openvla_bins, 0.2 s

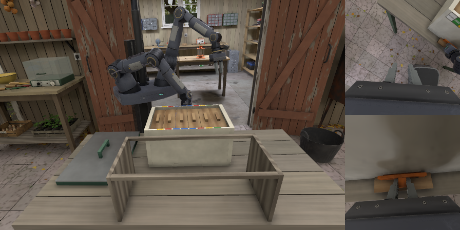R 94 93 1195, 2 99 -15, -100 3 6, 19. L 324 -302 1294, 17 96 21, -88 24 -41, 28. Base. Camera 639, -5 -90 -43

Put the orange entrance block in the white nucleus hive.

128 129 125 128 128 128 1 128 128 128 128 128 128 65 128 128 128
